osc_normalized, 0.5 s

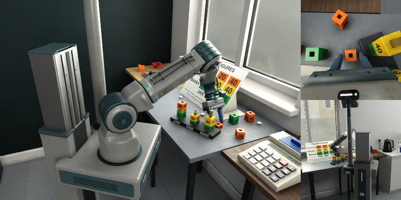R 417 449 786, 32 -33 -89, -71 -71 1, 52. Base. Camera 342 -651 1414, -22 87 -43, 97 25 0

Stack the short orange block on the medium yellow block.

[0.011, -0.017, -0.036, 0.000, 0.000, 0.000, 0.05, 0.000, 0.000, 0.000]
